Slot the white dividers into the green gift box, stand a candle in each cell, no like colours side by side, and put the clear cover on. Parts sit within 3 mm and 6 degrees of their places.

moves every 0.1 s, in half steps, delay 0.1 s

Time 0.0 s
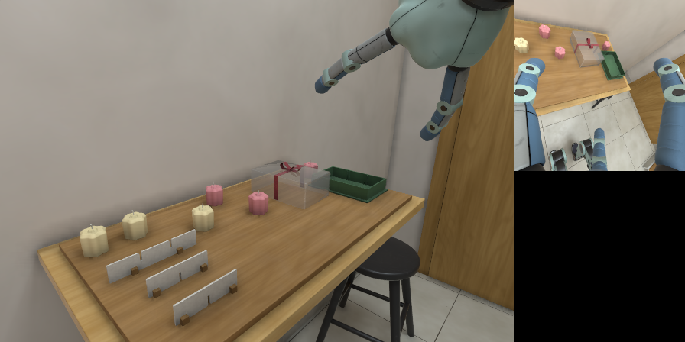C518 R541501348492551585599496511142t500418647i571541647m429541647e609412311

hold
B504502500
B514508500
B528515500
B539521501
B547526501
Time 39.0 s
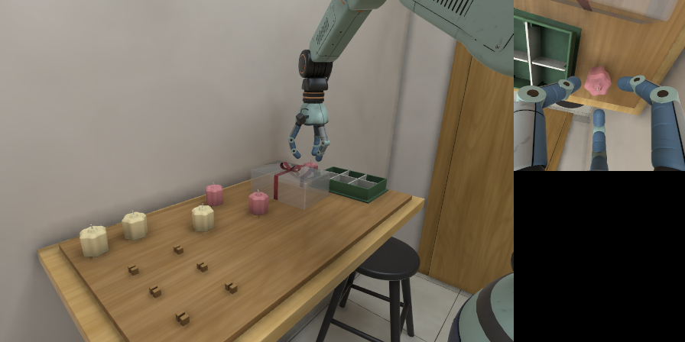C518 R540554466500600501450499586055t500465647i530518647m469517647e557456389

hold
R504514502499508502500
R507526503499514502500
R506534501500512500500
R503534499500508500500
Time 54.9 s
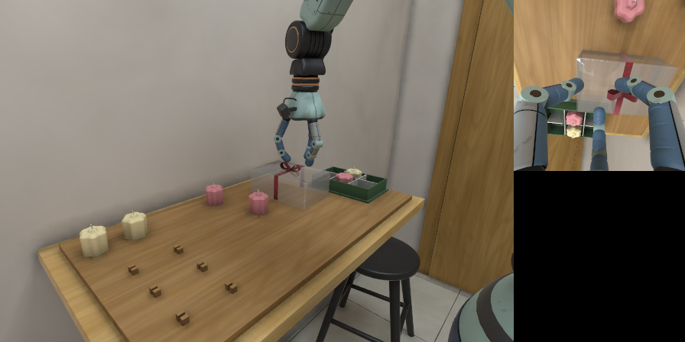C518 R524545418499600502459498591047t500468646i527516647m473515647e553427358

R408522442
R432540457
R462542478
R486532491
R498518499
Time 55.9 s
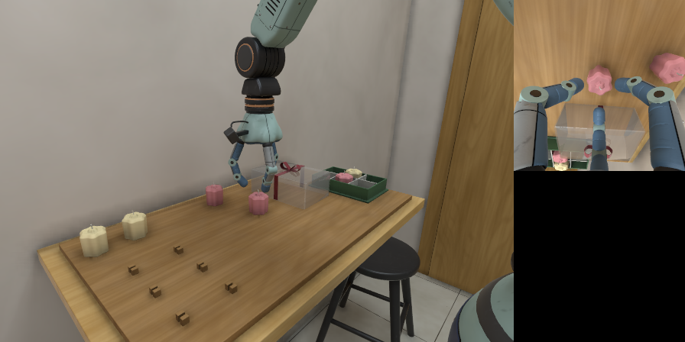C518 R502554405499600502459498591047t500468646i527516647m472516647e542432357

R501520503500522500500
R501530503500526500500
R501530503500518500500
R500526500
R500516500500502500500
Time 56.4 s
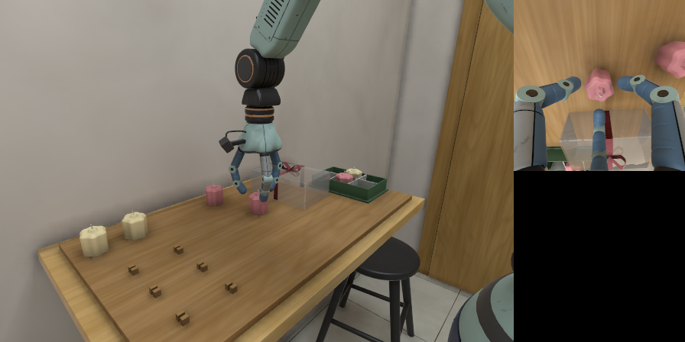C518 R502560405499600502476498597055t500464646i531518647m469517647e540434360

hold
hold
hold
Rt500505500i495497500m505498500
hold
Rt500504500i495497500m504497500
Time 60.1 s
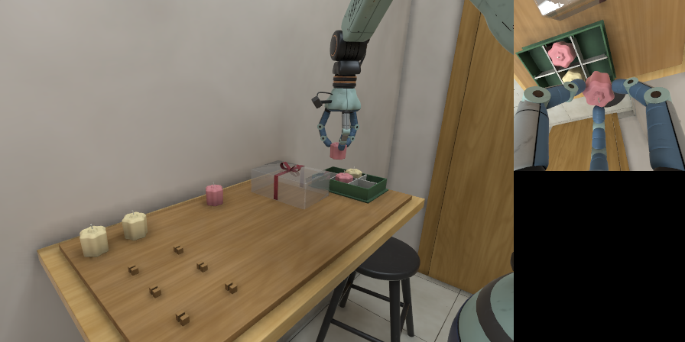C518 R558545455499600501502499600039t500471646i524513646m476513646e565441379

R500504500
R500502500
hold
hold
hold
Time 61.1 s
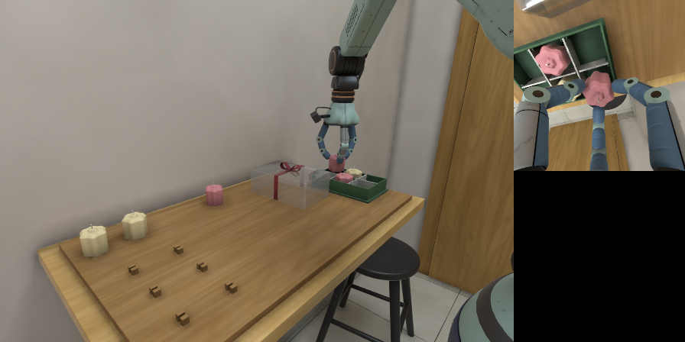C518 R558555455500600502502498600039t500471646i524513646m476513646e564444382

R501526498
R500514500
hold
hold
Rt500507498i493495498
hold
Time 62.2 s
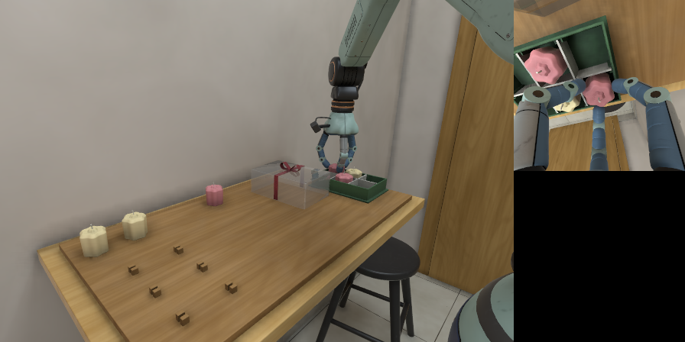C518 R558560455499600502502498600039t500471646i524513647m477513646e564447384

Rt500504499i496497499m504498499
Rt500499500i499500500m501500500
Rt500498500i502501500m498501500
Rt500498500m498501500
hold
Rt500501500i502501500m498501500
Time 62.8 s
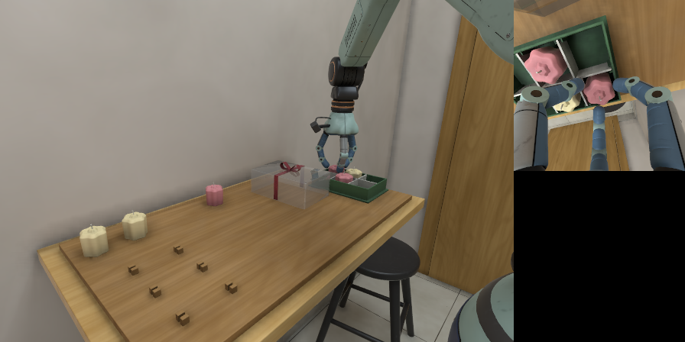C518 R558560455499600502502498600044t500469647i526514647m475514646e564447384

R500492500t500501500
R500480500t500499500i501501500m499501500
R500462500t500499500m499501500
R499446502
R488436497500496500500
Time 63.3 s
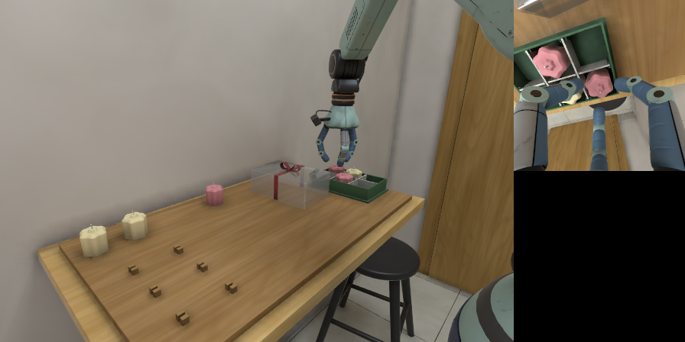C518 R558553455499600502502498600046t500468647i527515647m473515646e564445383

R469436486498492499500
R440450472498486499500
R407480457500478500500
R386502447500472500500
R378510444500470500500
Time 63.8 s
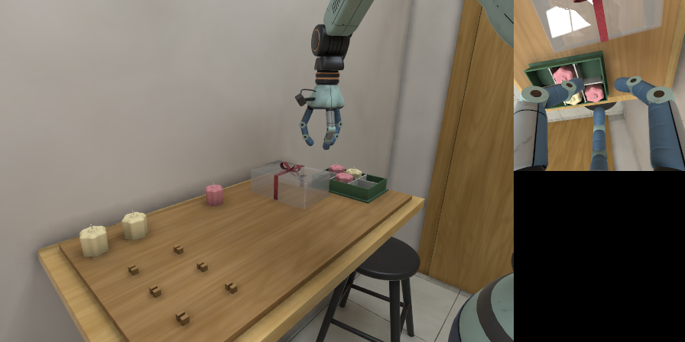C518 R542542447500600502488498599047t500468647i527515647m473516646e560437374

R378512444499470502500
R380514445499472502500
R378514444499470502500
R377514443499470502500
R378512444499472502500
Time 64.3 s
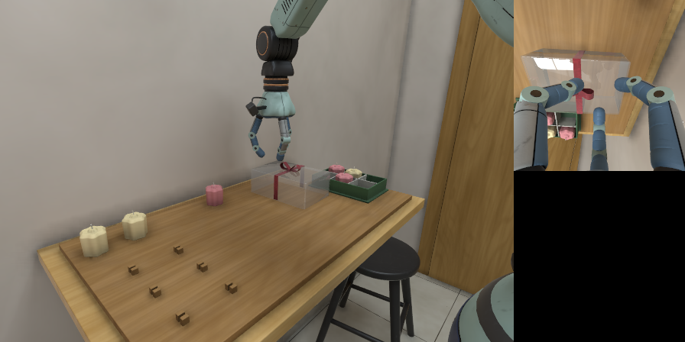C518 R509545432499600502461498592047t500468647i527515647m473516646e547437368

R378512444499470502500
R389516449500472500500
R402522455500476500500
R430528466499484502500
R464530483499492502500
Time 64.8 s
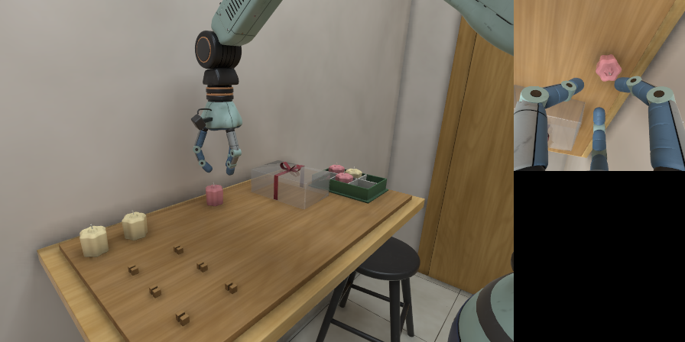C518 R479550418499600501439499579047t500468647i527515647m473516646e532444365

R487522494499496502500
hold
hold
hold
hold
R498516504t500496500i503502500m497502500
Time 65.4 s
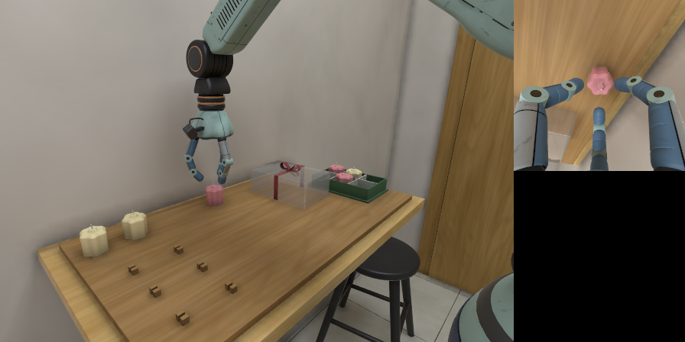C518 R476554417499600501437498578047t500468647i527515647m473516646e529447365

R500532504
R500536504m497502500
R499532502
R500520500
hold
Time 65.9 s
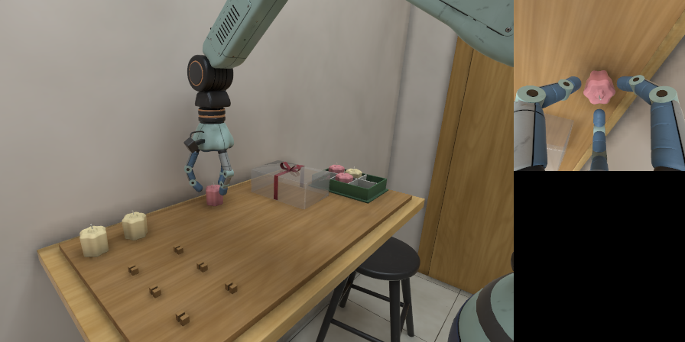C518 R475561418499600501437498578054t500465647i530517647m469518647e527450367

hold
hold
Rt500505500i495497500m504498500
hold
Rt500505500i495497499m504498500
Rt500505500i494497499m504498500
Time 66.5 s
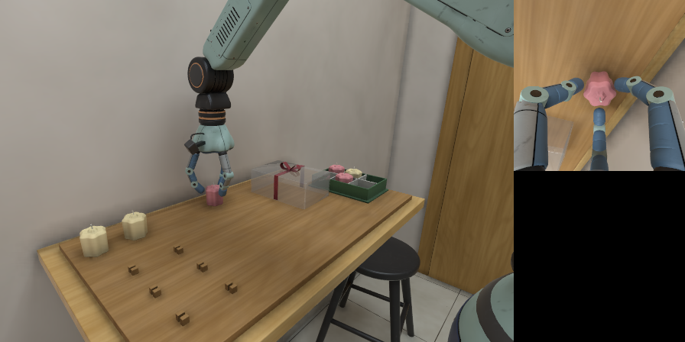C518 R476562418498600501437498578046t500469647i527515647m472516647e527451367

Rt500505500i495497500m504498500
Rt500499500i500501500m504497500
Rt500502499i497498499m502498499
Rt500506498i493496497m506496498
Rt500508498i491495497m507496498
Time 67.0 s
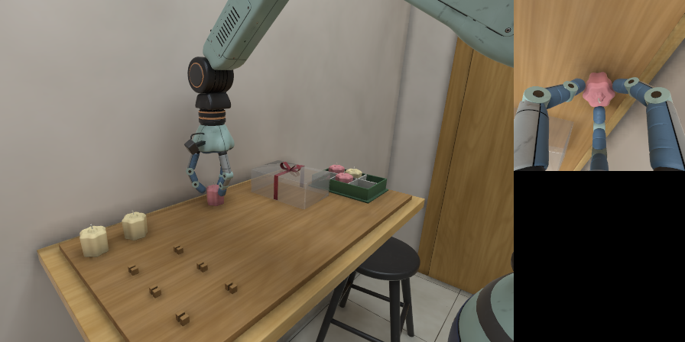C518 R476562418498600501437498578041t500471647i524514647m475514647e527451367

Ri491495497m508496497
R500492500t500507498
R500480500t500504499i495496498m505497498
R499462502
R499446502
R502436501t500505498
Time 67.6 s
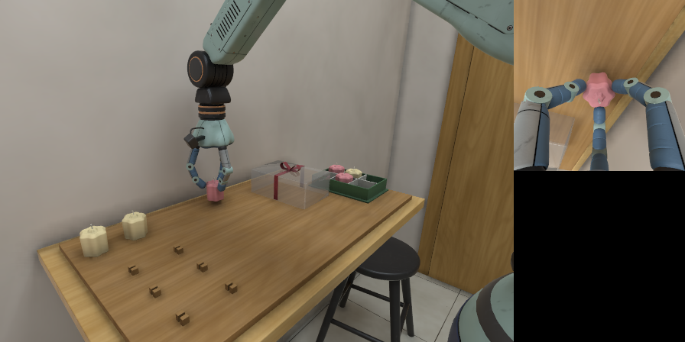C518 R476557418498600501437498578040t500472647i524514647m475514646e528449366

R508434502
R528436506t500506498i493495497m506496498
R560444512t500507498i492495497
R593458519500498500500m507496497
R615478522
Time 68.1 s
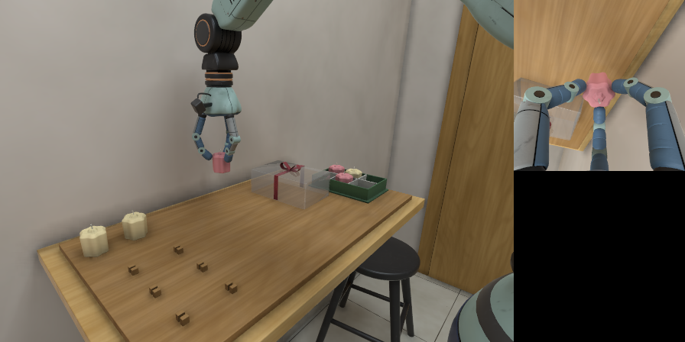C518 R482540419498600501437498578040t500472647i524513647m475514646e536439362

R625490525501496498500
R629492526i492494497
R630492525498498499500
R631494525498498499500
R629494526501496498500
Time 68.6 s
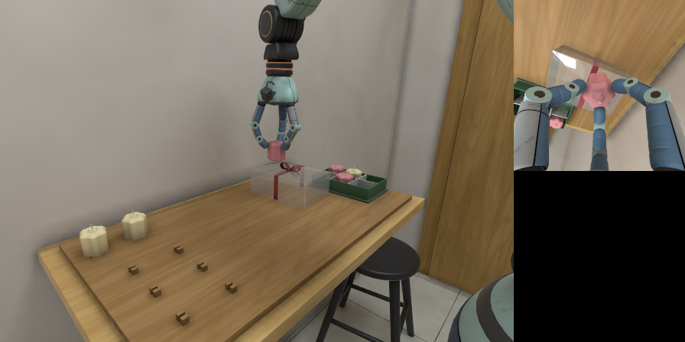C518 R516537425498600501435498576039t500472647i524513647m476514646e551429360

R630492525
R630492525499498497500
R630494525499498497500
R629496526501496498500
R629498526
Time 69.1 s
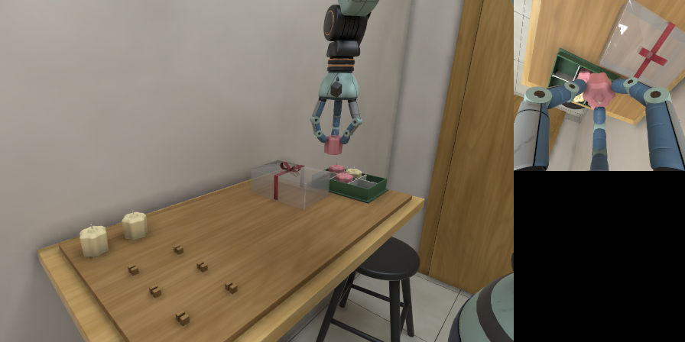C518 R552535432498600501433498574039t500472647i524513647m476514646e564426360

R610516520
R577546514499498497500
R542558509
R516546503
R503526499
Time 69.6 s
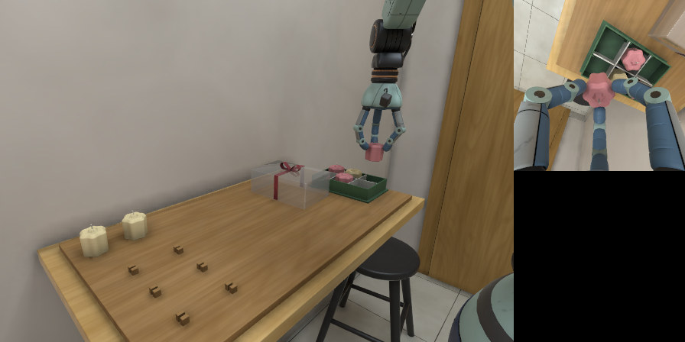C518 R577542437499600500431499573039t500472647i524513647m476514646e572429368

R498510499
R497504501
hold
Rm506495498
hold
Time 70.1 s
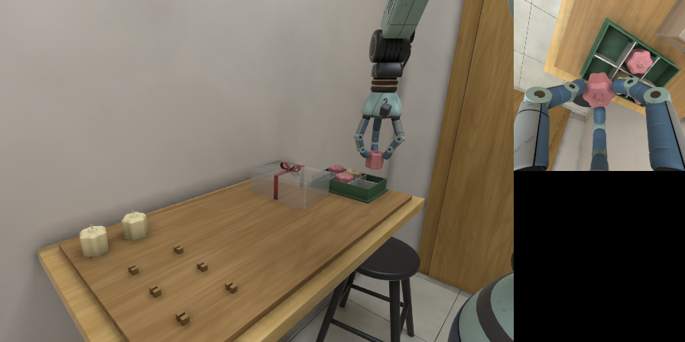C518 R577546437500600501431499573039t500472647i524513647m476514646e572431369

hold
R499518497499504502500
R497538497499508502500
R497552497
R496554498500504500500
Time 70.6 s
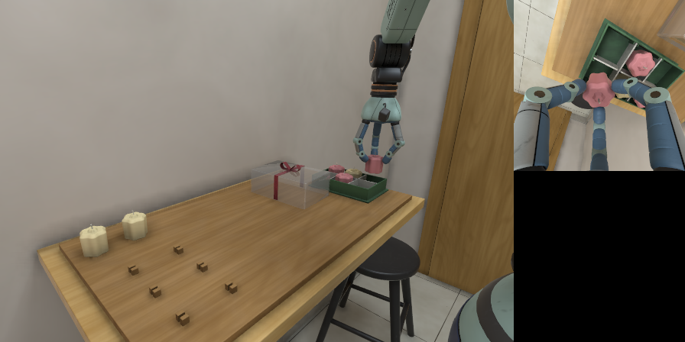C518 R577550436499600500433499575039t500472647i524513646m475514646e572432371

R499544497
R501528498
R500512500
R500504500
hold
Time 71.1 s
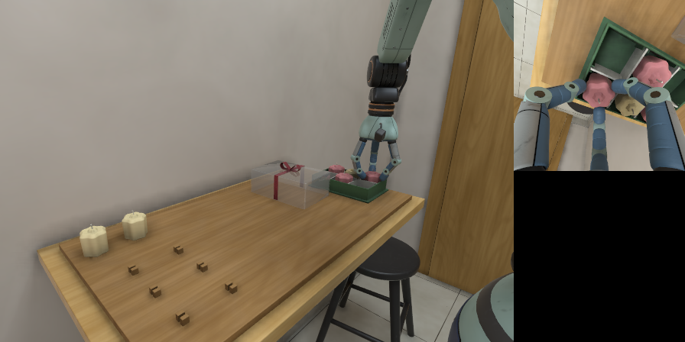C518 R576560436499600500435499576039t500472647i524513646m475514646e572436376

hold
Rt500505498i494496497m505497498
R501498503t500502499i498499499m502499499
Rt500499500i501501500m499501500
Rt500497500i503501500m497501500
Ri502501500m498501500
hold
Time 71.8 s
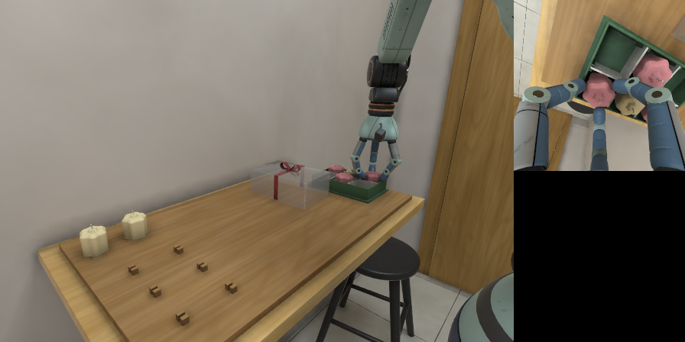C518 R576560436499600500435499576043t500470647i525514647m474515646e572436376

R500498500i501501500
R500488500i501501500
R498474499
R496456498
R489442495
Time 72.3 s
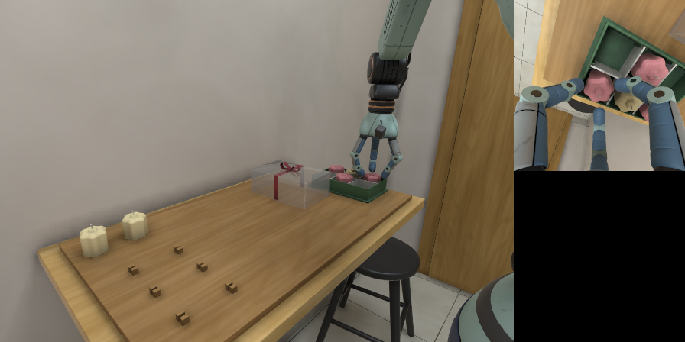C518 R576557436499600500435499576046t500468647i527515647m473516646e572435375

R464444483500498500500
R436452473500496500500
R408474462500494500500
R391494454500494500500
R384502451499494502500
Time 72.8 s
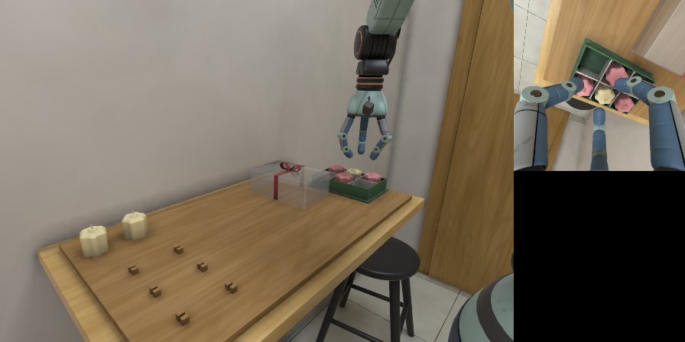C518 R563545431499600501433499574047t500468647i527516647m473516646e567428364

R384504451499492502500
R385506449499492502500
R384504451499494502500
R384504451499494502500
R382504450499494502500
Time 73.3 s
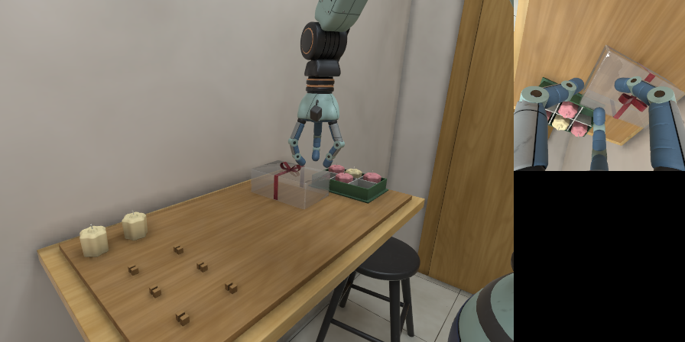C518 R531546417499600501428498569047t500468647i527516647m473516646e556426357

R384504451500494500500
R384504451499494502500
R384506451499492502500
R385506449499492502500
R383506448499494502500
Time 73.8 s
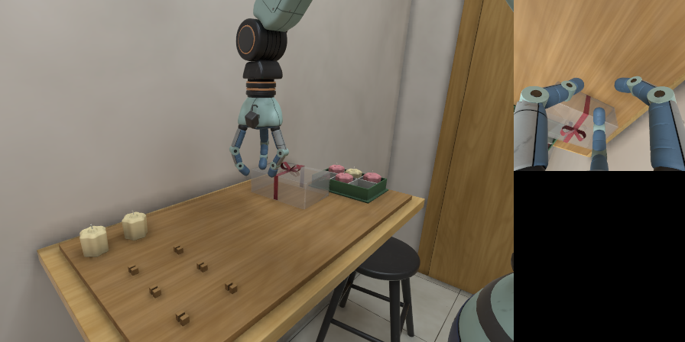C518 R499547403499600501424498565047t500468647i527516647m473516646e544429354

R382504450499494502500
R384506451499494502500
R386506452499494502500
R385506449499492502500
R387506450500492500500
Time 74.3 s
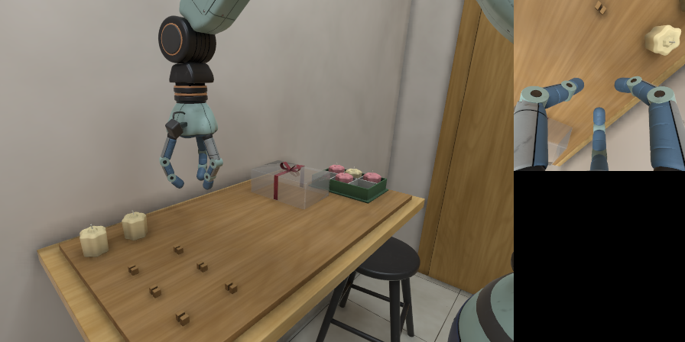C518 R467548390499600501420499560047t500468647i527516647m473516646e528437351

R403512457
R423520467501496503500
R454524481
R479524493
R495516497
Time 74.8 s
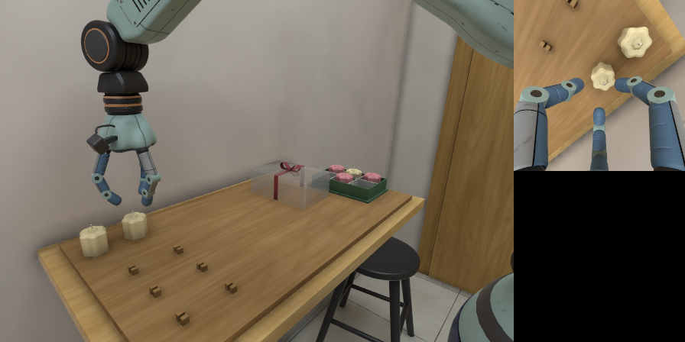C518 R444552379499600501417498556047t500468647i527516647m473516646e514449349

hold
hold
hold
hold
R499516502t500496500i504502500m496502500
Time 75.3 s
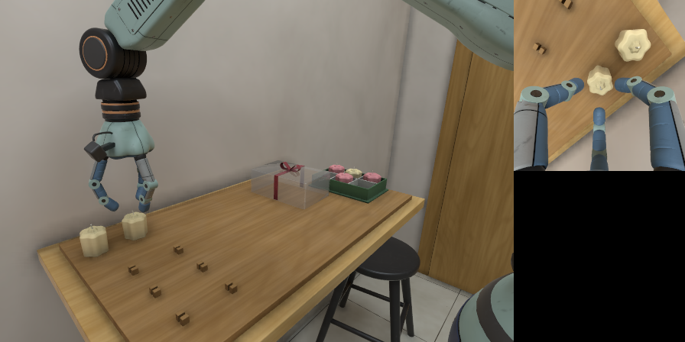C518 R443554379498600501417498556047t500468647i527516647m473516646e513450349

R498530504
R498536504i503502500
R499532502m499501500
R500520500
hold
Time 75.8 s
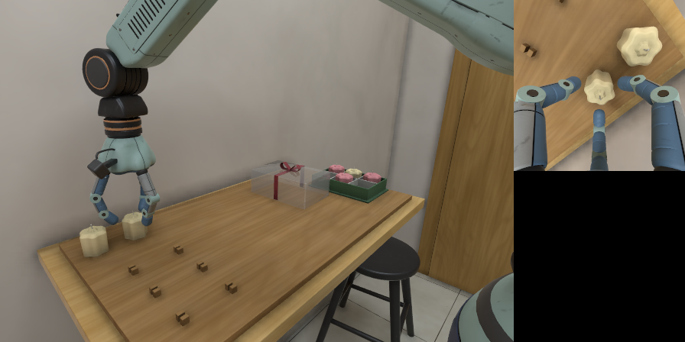C518 R442561380498600501417498556055t500465647i531518647m469518646e511454350

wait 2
Rt500505500i496498500m504498500
hold
Rt500505500i496497500m504498500
Rt500505500i496497500m504498500
Rt500505500i496498500m504498500
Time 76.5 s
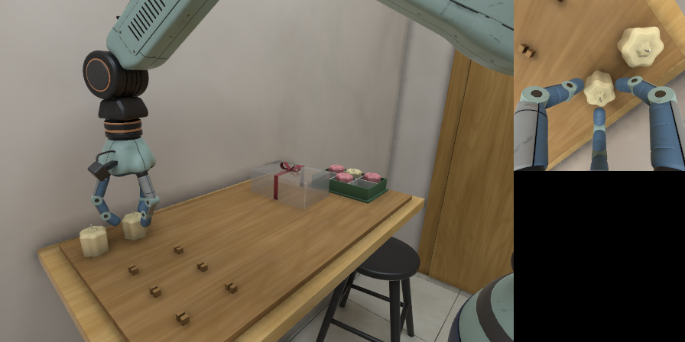C518 R442561380498600501417498556046t500470647i527516647m473516646e511454350

Rt500501500i498499500m504498500
Rt500499500i500500499m501499501
Rt500504499i495497498m503498499
Rt500509497i491494497m507496497
Ri490494497m508495496
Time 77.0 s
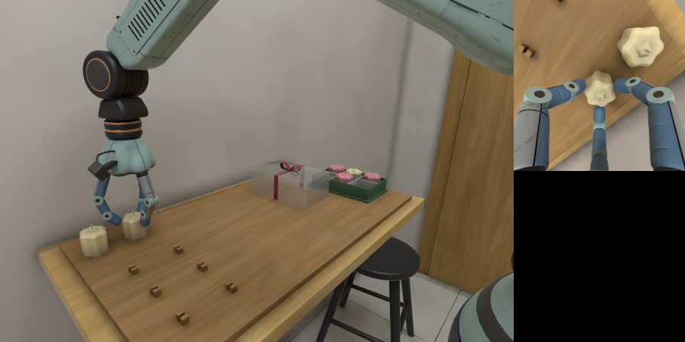C518 R442561380498600501417498556041t500472647i525515646m476514647e511454350

R500492500
R502482501
R513466506
R531450514498498499500
R560448523
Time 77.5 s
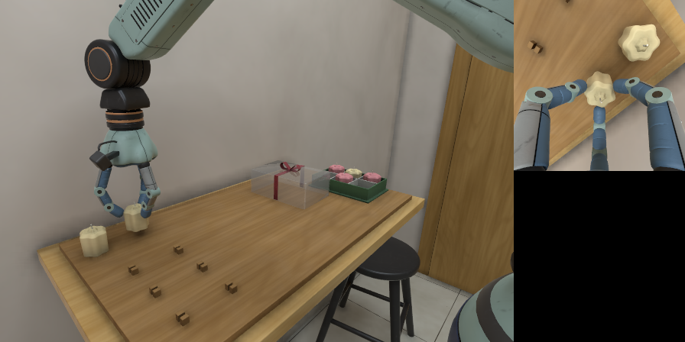C518 R444556380498600501417498556039t500473646i525515646m476514646e513452350

R590462535500498500500
R608474543500496500500
R613480546
R616482545501498498500
R618482546501496498500
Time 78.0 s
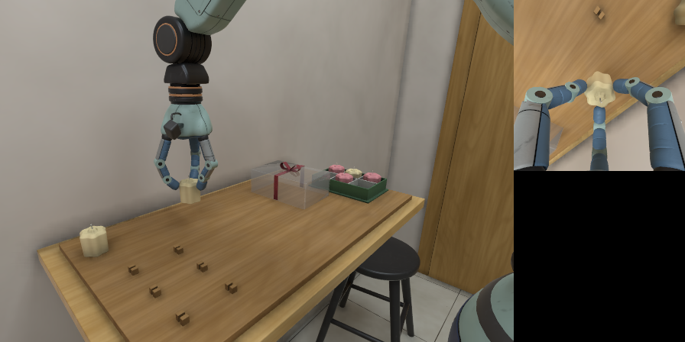C518 R471548391498600500416498554039t500473646i525515646m476514646e529437351

R616482545499496497500
R618482546499496497500
R616484545
R616484545501498498500
R616482545501496498500
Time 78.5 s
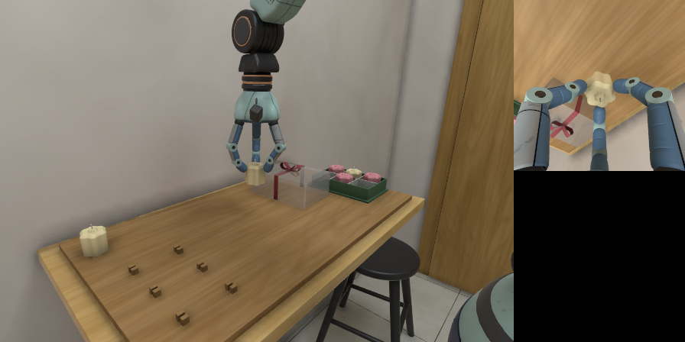C518 R503543403498600500414498551039t500473646i525515646m476514646e546427352

R615482546
R615484546501496498500i491495497m507496498
R615484546
R618482546501496498500
R618482546
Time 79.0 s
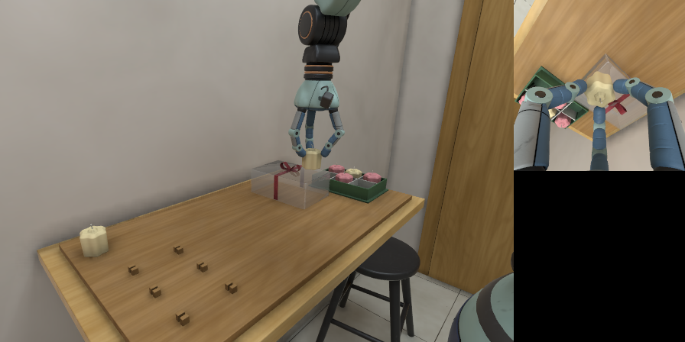C518 R535538415498600501412498548040t500473646i525515646m476514646e558423352

R615486546499498497500
R615490546501496498500
R599510539
R567542527
R535554516
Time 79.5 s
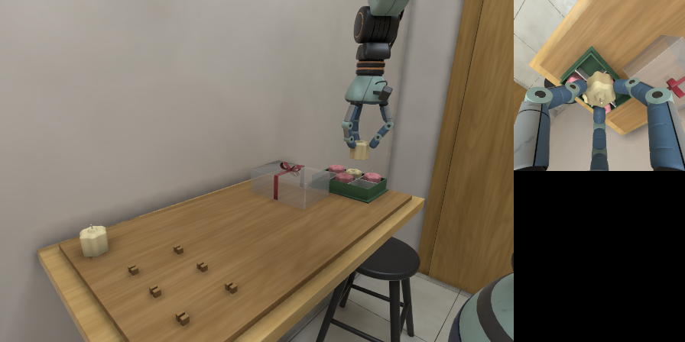C518 R565538426498600501411498545040t500473646i524515646m476514646e567423356

R513542506
R502524501
R500510500
R500504500
R500502500
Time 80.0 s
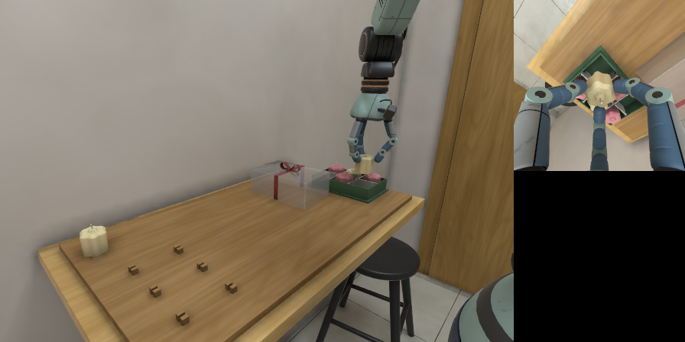C518 R567546427499600501411499545040t500473646i524515646m476514646e568427363

hold
hold
R501518498498500499500
R499538497m508497498
R499550497
R499554497500502500500
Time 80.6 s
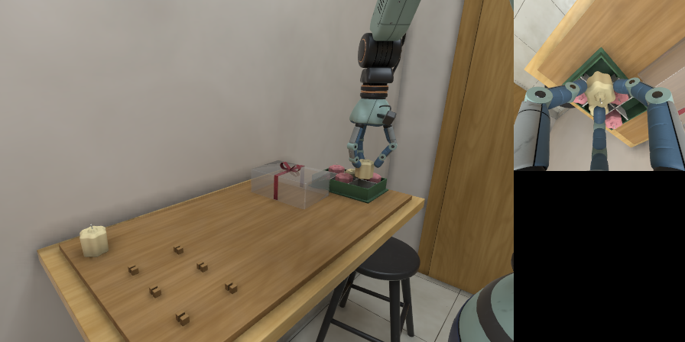C518 R567551427499600500411499546040t500473646i525515646m476514646e568428366

R501544498
R500528500
R500512500
hold
hold
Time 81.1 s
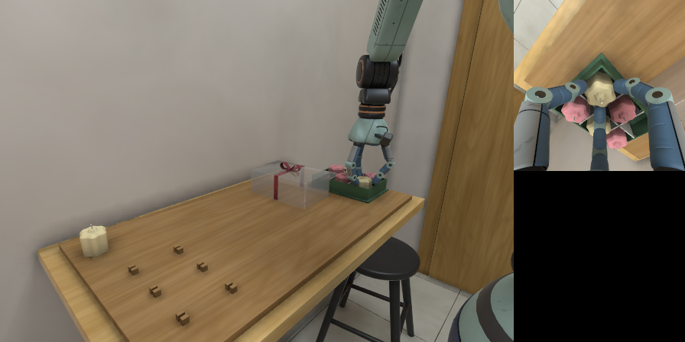C518 R567560427499600500411499546040t500473646i525515646m476515647e567433371

Rt500505499i493496498m506497498
Rt500502499i498499499m502499499
R499498502t500499500i501500500m499501500
Rt500497500i503501500m497502500
Ri502501500m498501500
Rt500498500
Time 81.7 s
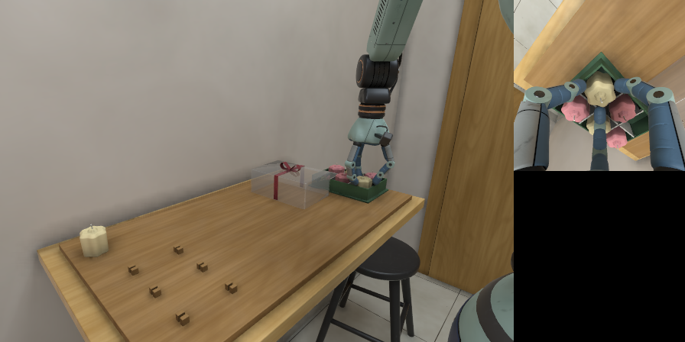C518 R567560427499600500411499546043t500472647i526516647m475516647e567433371

R500498500t500498500i499500500m499500500
R500486500i500499500
R496472498
R486452491
R469440486
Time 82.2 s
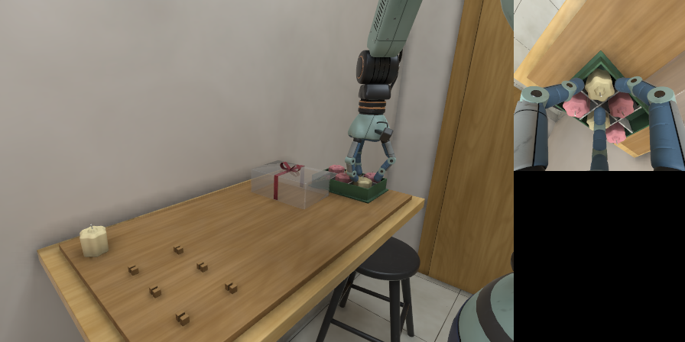C518 R567557427499600500411499546047t500469647i527516647m473516647e567431369

R436452473
R405476458
R385494449
R379502447
R377506443
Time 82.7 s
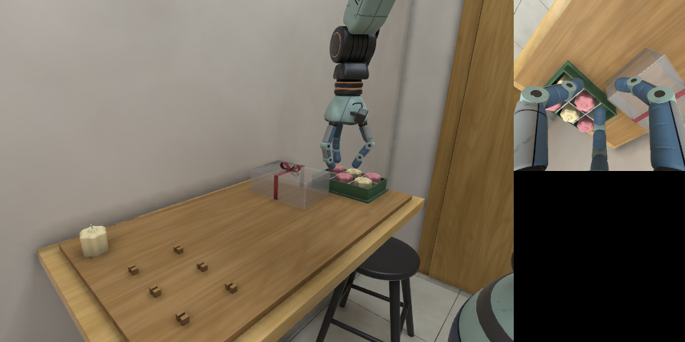C518 R547547418500600501411499546047t500469647i527516647m473516647e561425358

R377506443
R376506445
R376506445
R376506445
R378506444
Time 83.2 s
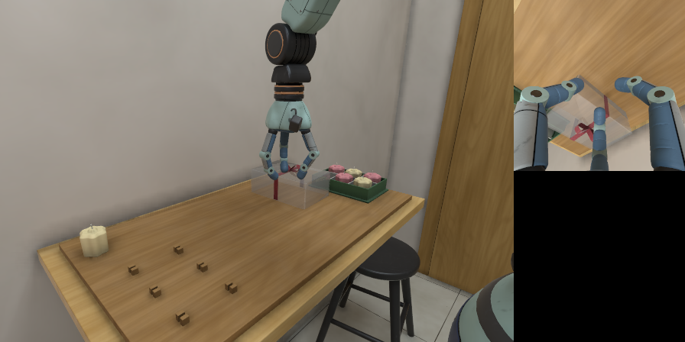C518 R513548403500600501411499546047t500469647i527516647m473516647e549426353

R376506445
R376508445
R377508446
R377506446
R377506446
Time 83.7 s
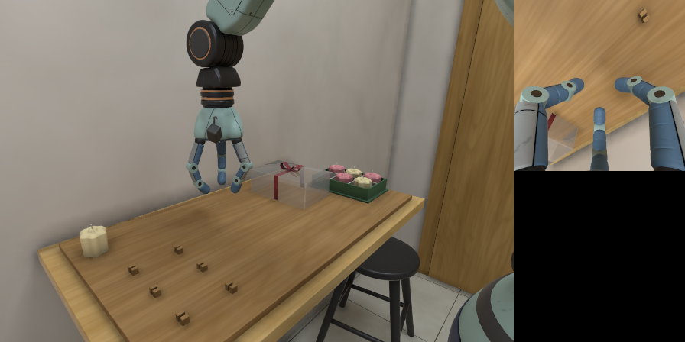C518 R480550388500600500411499547047t500469647i527515647m473516647e534433350

R378508444
R377508443
R377508446501498503500
R390508452
R409510458
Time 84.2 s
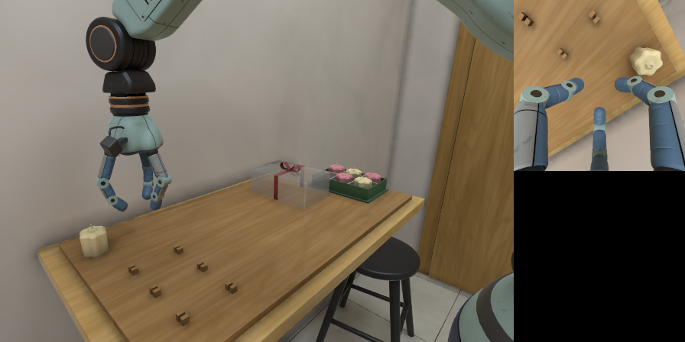C518 R446551372499600500411499546047t500469647i527515647m473516647e516446346

R435512470
R463512485
R483508494
hold
hold
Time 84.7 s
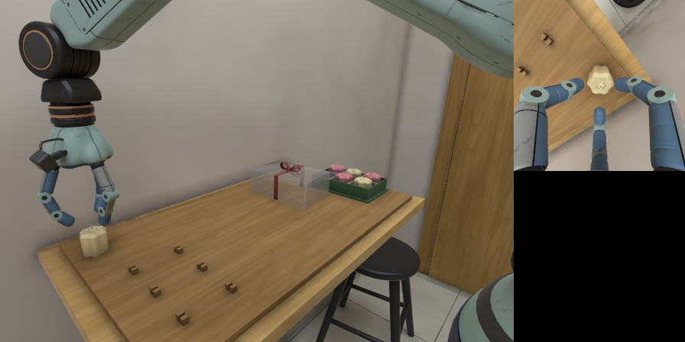C518 R430554366499600501411498546047t500469647i527515647m473516647e506456343

R502500501
R502500501499502502500t500496500i503502500m496502500
R500504500500506500500
R499508502500512500500m497501500
R499520502500520500500
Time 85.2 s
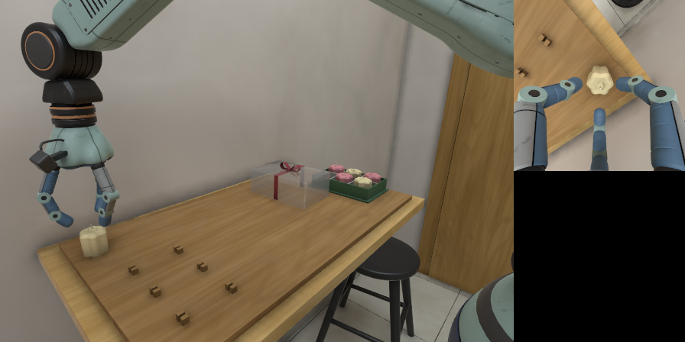C518 R430554366498600500412498548052t500466647i529517647m470518647e506456343

R499530502500526500500
R499532502500520500500
R499526502
R502516501
hold
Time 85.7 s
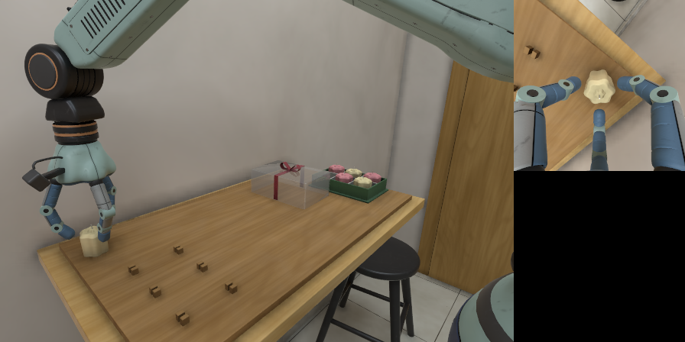C518 R430561366498600501421498561054t500465647i530517647m469518647e505459344

hold
hold
Rt500505500i495498500m505497500
R498498499
Rt500505500i495497500m505497500
Rt500505500i495497500m505497500
